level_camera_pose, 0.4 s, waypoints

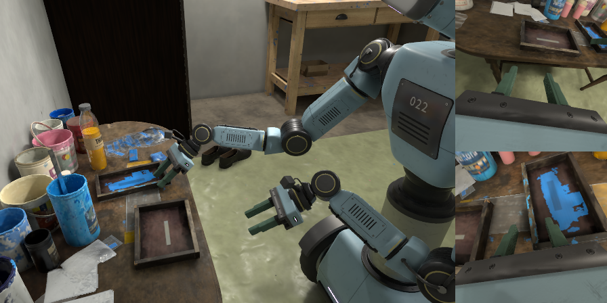R -229 633 868, -71 63 -32, -40 1 92, 53. L 61 589 619, -87 48 -9, -10 0 99, 52. Camera 1166, 0 52 85, 100 0 0
R443658467429563468460501592053 L515647405413548491490500599052

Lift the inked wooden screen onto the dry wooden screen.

R439661466429563469460501592053
